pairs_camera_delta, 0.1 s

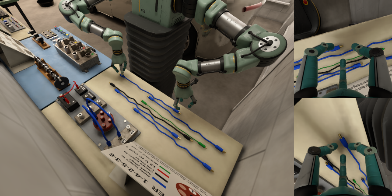R -181 -187 960, -2 60 80, 99 15 -8, 32, tips 0 -24 147, 21 12 146, -21 12 146. L 202 36 768, 18 66 73, 89 20 -40, 52, tips 0 34 147, 29 -17 147, -29 -17 147. Base. Camera 1535, 2 -60 -80

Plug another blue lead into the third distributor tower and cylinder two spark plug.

R: position x=-1 y=+16 z=+23 rotation rx=+0.2 ry=+0.3 rz=-0.2 grip=-1 index index_x=+0 index_y=+0 index_z=+0 middle middle_x=+0 middle_y=+0 middle_z=+0 | L: position x=+0 y=+0 z=+0 grip=-1 thumb thumb_x=+0 thumb_y=-1 thumb_z=+0 index index_x=+0 index_y=+0 index_z=+0 middle middle_x=+1 middle_y=+0 middle_z=+0 | base forward=+0 left=+0 turn_left=+0.0
